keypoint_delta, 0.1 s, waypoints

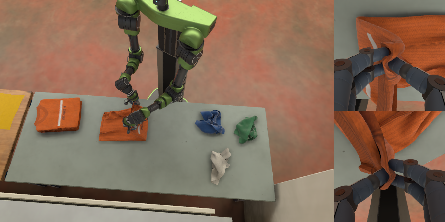R -222 1593 770, 0 100 0, -85 0 53, 0, tips 0 -5 141, 12 7 144, -12 7 144. L -234 1591 571, 0 100 0, -99 0 10, 0, tips 0 6 142, 12 -9 145, -12 -8 145. Base. Camera 2599, 1 91 40, 100 -2 0

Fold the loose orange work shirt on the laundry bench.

R499500502500500499499500499t500516491i500486494m500487494 L499500502t500484492i500516493m500515492 B553420501
